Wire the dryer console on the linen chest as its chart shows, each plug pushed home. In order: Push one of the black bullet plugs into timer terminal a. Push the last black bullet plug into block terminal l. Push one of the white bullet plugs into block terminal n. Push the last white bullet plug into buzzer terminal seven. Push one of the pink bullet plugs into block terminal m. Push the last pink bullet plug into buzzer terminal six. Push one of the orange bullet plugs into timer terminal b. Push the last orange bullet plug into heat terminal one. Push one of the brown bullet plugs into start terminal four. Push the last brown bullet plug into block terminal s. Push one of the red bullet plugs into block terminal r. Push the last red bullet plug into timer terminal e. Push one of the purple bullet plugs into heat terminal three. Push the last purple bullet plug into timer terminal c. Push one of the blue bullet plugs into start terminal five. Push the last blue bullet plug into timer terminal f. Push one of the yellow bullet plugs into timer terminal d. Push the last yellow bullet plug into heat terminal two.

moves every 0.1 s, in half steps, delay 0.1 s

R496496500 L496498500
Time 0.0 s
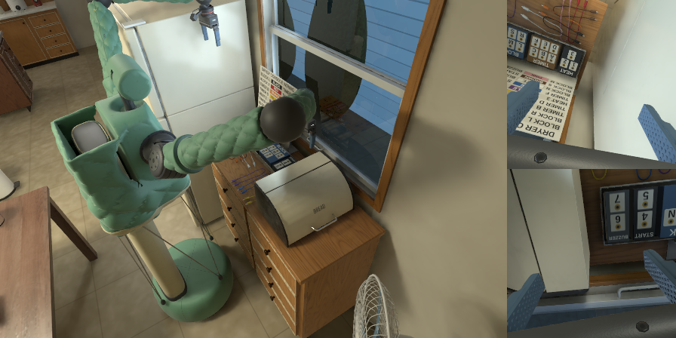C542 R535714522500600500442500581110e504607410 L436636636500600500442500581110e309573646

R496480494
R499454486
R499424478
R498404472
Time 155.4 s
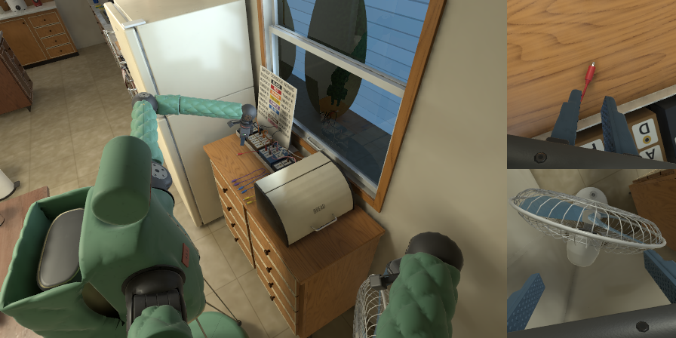C542 R564679320500600500472500596110e484603224 L459760587472595510507491599024e353675566

L486540503492516530500
L490538501495512522500
L492532499497506512500
L494516498
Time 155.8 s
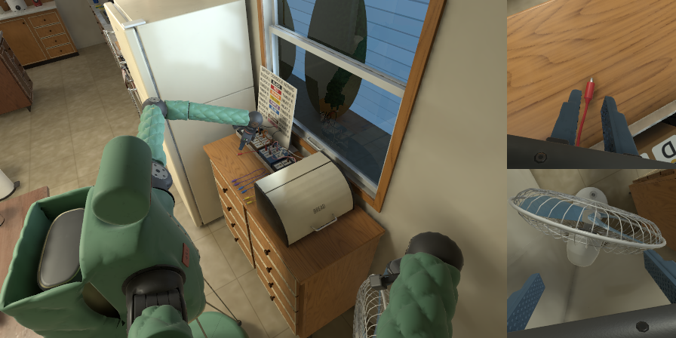C542 R564679320500600500472500596110e483603224 L456769588455589509518500598024e361683567

hold
hold
L500496498
hold
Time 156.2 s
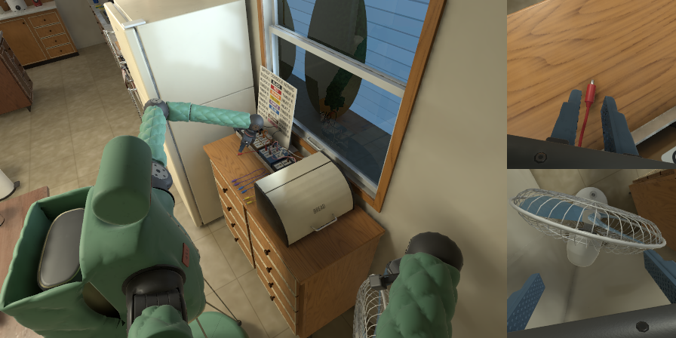C542 R564679320500600500472500596110e483603224 L455772588453588509519500598024e362684567

hold
hold
L500496500
hold
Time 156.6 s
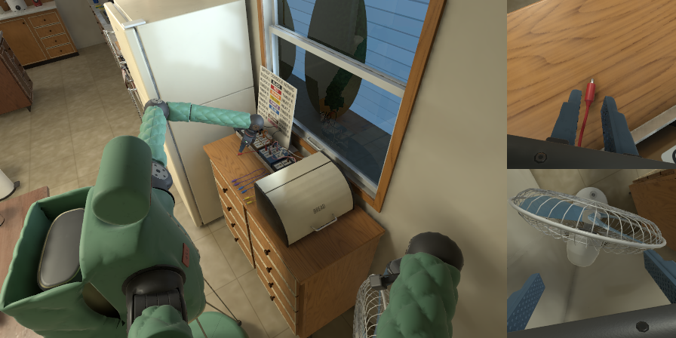C542 R564679320500600500472500596110e483603224 L456772588453588509519500598024e362684567

L498496498
hold
hold
L494510498
L490524497
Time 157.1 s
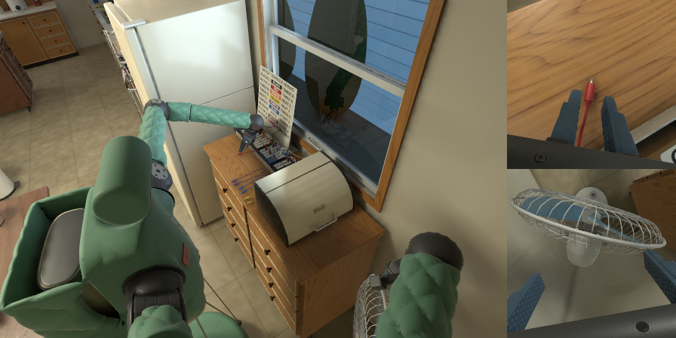C542 R564679320500600500472500596110e483603224 L456772588453588509519500598024e362685567

L486532499500502500500
L488532499
L490524499
L492516499
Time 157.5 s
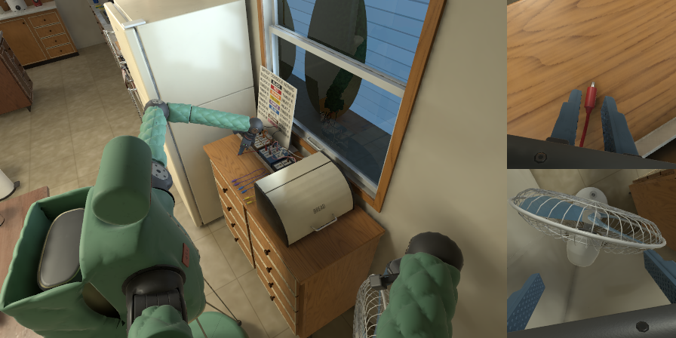C542 R564679320500600500472500596110e483603224 L454778588453588509520500598024e362685567

L496506500
L498500498
hold
L498496498500500500477
